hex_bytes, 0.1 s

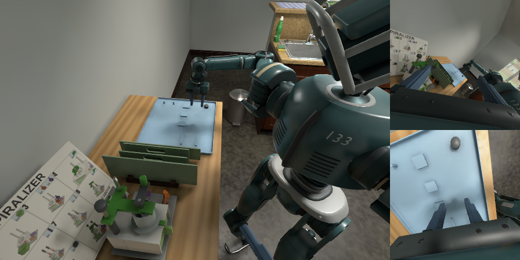R 18 594 877, -1 100 -1, 98 1 -20, 44. L 23 292 74, -40 10 91, 82 -42 40, 110. Base. Camera 715, 1 66 75, 100 -1 0

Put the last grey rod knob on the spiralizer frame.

92F8708668018076CF989800800800800800800000800800800
